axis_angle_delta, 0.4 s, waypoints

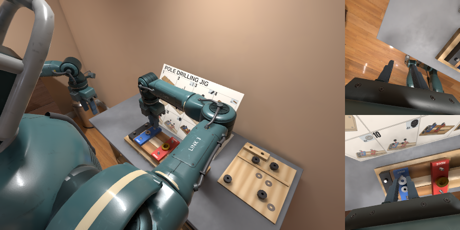R 457 20 102, 0 0 -100, -26 -97 0, 21. L 364 305 142, -1 0 -100, 1 -100 0, 47. Base. Camera 35 -318 618, 65 37 -66, 48 -88 -2

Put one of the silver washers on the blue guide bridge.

right position: 0.0 0.2 -1.2; rotation: 0.99 -0.12 0.00 0.7; gripper: 0.0
base: 0.0 0.0 0.0
